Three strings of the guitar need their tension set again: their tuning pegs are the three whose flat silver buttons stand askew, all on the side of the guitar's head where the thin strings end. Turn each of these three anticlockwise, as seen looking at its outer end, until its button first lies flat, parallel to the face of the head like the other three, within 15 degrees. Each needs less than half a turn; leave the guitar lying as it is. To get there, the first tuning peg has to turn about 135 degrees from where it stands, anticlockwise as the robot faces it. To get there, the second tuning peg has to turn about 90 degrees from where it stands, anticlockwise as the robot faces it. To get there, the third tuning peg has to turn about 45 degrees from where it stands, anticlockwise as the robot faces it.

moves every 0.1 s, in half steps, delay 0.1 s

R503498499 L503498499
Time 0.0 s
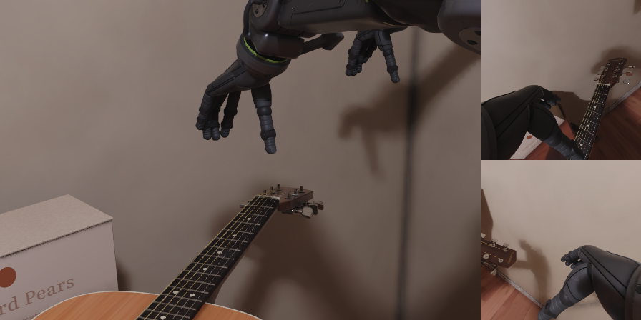C519 R561553522500600500437500577081t513490603i518589604m503590605r489590602l476588586e644504540 L503558442500600500563500423081t513510603i518411604m503410605r489410602l476412586e551507358

hold
Ri501500500r500491501l500498501
Rm501500500r500464495l502480506
Ri502500500m502500500r502447473l505455497
Rr502458456l506449473
Rl503469461
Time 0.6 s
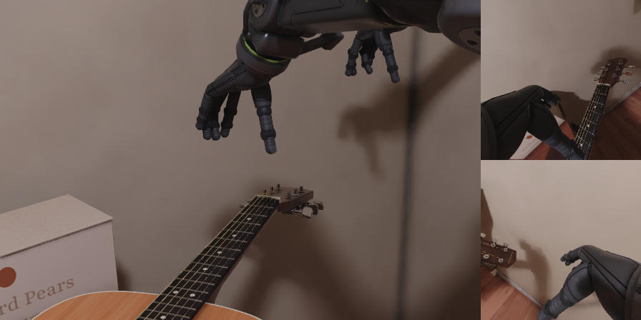C519 R561553522500600500437500577081t513490603i519589604m505590605r490542586l479553589e644504539 L503558442500600500563500423081t513510603i518411604m503410605r489410602l476412586e551507358

Rl502491469
Rl500500489
Ri500499500r500500496l501500496
R504504498493506501500t500506501i500491501m500494500e500498500
